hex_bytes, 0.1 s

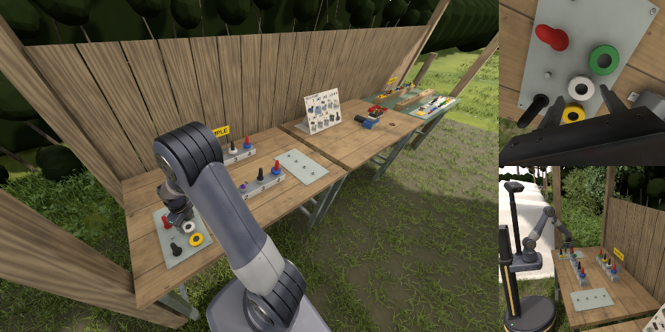R -271 672 372, 0 100 0, 27 0 96, 68. Base. Camera 1579, 0 67 74, 100 0 0

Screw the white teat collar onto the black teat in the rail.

7FF8028048007FF81D60C800800800
